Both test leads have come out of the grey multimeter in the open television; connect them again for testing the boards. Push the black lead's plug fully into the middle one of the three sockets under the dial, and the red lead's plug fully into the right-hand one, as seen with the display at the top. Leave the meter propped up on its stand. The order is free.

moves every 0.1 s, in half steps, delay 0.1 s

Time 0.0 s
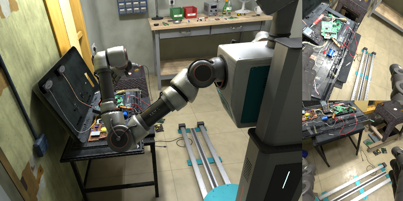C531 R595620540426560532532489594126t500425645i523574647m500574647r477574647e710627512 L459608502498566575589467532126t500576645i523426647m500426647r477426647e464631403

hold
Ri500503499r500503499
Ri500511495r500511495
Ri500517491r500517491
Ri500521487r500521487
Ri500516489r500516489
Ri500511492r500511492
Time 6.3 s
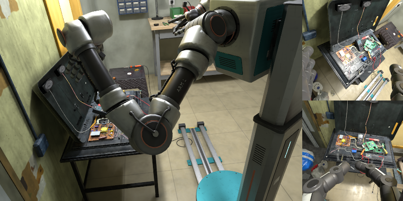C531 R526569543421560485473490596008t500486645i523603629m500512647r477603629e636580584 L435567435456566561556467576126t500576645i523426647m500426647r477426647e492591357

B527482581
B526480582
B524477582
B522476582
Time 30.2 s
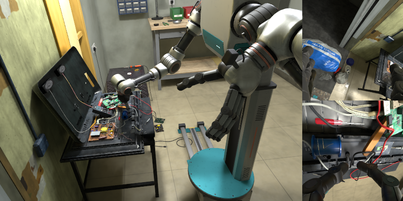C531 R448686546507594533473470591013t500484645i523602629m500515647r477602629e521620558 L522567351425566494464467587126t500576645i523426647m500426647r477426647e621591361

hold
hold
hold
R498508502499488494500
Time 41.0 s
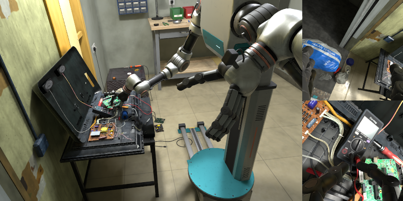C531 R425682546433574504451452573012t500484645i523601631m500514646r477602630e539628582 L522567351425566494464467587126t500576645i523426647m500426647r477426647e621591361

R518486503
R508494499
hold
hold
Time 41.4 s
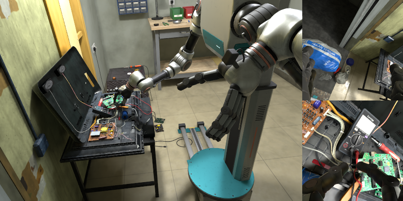C531 R430678547433574504451452573012t500484645i523601631m500514646r477601630e543628585 L522567351425566494464467587126t500576645i523426647m500426647r477426647e621591361

R514486504492500497500t500496500m500504500
R531470509483502493500t500491500m500510500
R548454516477504492500t500486500m500514500
R560444520471504489500t500487500m500513500e543492559
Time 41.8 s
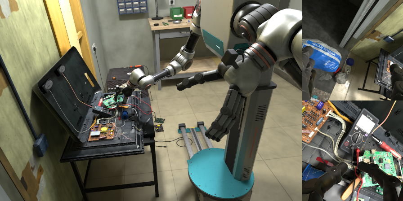C531 R433675548435576499451458576019t500481645i523601631m500518646r477601630e546628588 L522567351425566494464467587126t500576645i523426647m500426647r477426647e621591361

R566438520468504487500e544486568
R566438520468504487500e545486564
R562440520470504487500e544484556
R556446517472504487500e539482549
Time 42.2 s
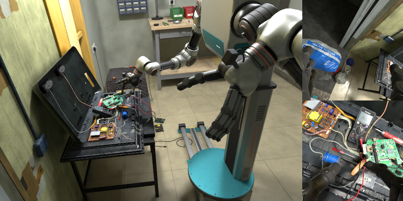C531 R448662552441579483451481585043t500469645i523601631m500530646r477601630e556626602 L522567351425566494464467587126t500576645i523426647m500426647r477426647e621591361

R543460513479502491500
R527474508485502494500
R514488504
hold
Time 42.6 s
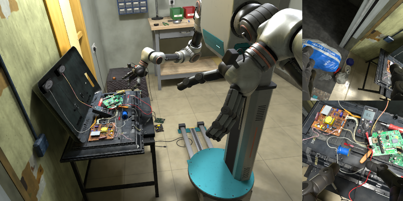C531 R457652554445579471452499588045t500468645i523601631m500531646r477601630e563623610 L522567351425566494464467587126t500576645i523426647m500426647r477426647e621591361

R500500500
hold
hold
hold
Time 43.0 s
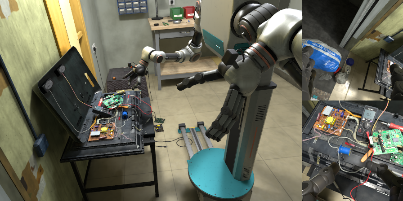C531 R458652554446579471452500588045t500468645i523601631m500531646r477601630e563623610 L522567351425566494464467587126t500576645i523426647m500426647r477426647e621591361

hold
hold
hold
hold
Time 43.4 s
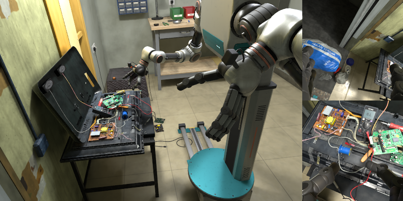C531 R458652554446579471452500588045t500468645i523601631m500531646r477601630e563623610 L522567351425566494464467587126t500576645i523426647m500426647r477426647e621591361

done
